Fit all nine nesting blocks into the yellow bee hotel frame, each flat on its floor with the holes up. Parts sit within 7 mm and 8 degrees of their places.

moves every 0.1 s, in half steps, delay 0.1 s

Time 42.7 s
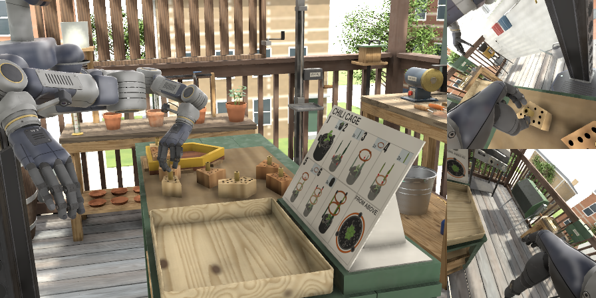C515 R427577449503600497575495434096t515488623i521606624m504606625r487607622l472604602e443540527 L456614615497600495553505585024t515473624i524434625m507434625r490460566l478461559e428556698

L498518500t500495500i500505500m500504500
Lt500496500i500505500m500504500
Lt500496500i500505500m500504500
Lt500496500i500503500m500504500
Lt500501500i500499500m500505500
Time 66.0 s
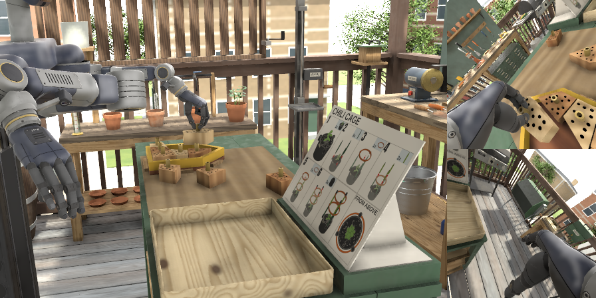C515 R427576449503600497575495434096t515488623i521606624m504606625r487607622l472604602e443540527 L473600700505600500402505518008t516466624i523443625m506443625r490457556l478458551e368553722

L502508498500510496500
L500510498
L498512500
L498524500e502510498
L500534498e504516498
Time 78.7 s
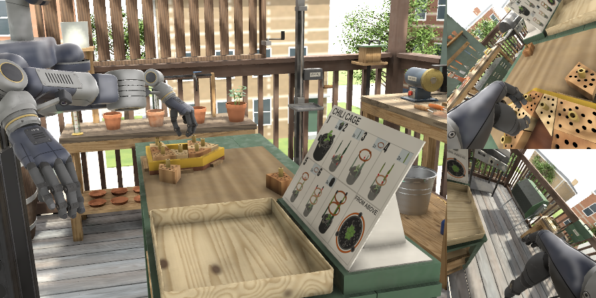C515 R427576449503600497575495434096t515488623i521606624m504606625r487607622l472604602e443539527 L460604689507600499410507542024t515473624i524434625m507433626r490459565l478460558e359564719

L466506377498508502500r500501501l500501501e527496505
L466512379498508502500e539502506
L470518393498508502500e547512503
L474520412500506502500e548518500
L481516440500504500500e536518498
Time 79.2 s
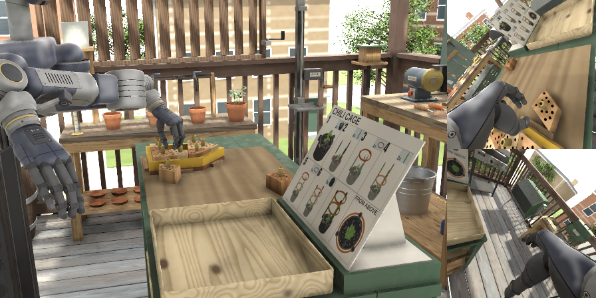C515 R427576449503600497575495434096t515488623i521606624m504606625r487607622l472604602e443539527 L451608653505600498413505549024t515473624i524434625m507433626r490460566l479461560e367564720

L488510463e522514497
L494504483
hold
L498500500
hold
L498502502
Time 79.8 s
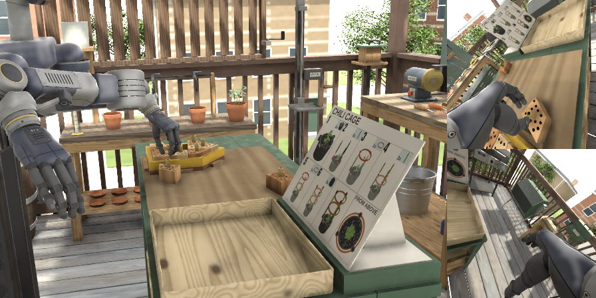C515 R427576449503600497575495434096t515488623i521606624m504606625r487607622l472604602e443539527 L449610646505600498414505550024t515473624i524434625m507433626r490460566l479461560e372567719

L498512502
L498522500
L498530500
L498534502t500497500i500503500m500505499
L498528500t500496500i500504500m500506499
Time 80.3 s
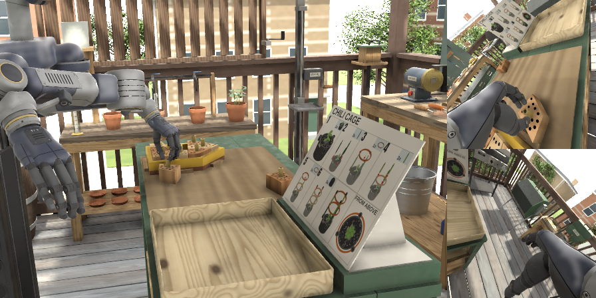C515 R427576449503600497575495434096t515488623i521606624m504606625r487607622l472604602e443539527 L449615646505600498414505550024t515473624i524434625m507434625r490460566l479461560e371570719

L498518500t500496500i500504500m500505500
L498508500t500496500i500504500m500504500
Lt500497500i500504500m500504500
Lt500496500i500504500m500505500
Lt500498500i500505500m500499500
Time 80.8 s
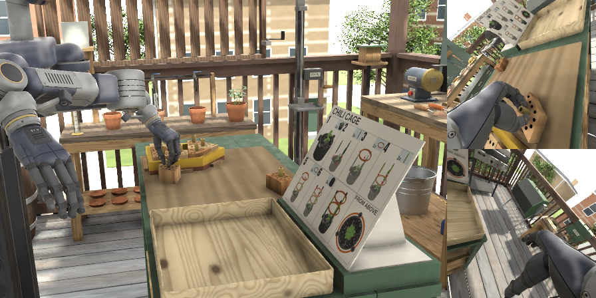C515 R427576449503600497575495434096t515488623i521606624m504606625r487607622l472604602e443539527 L449619646505600498414505550011t515467624i524441625m507441625r490460566l479461560e370573718

Lt500501500i500503500
Lt501496499i499501499m500503499l500500499
Lt501491497i499502498m499506498r500500497l501500498
L498498500t501494498i499501499m500504499l501500497
L498490500t501494498r500500497
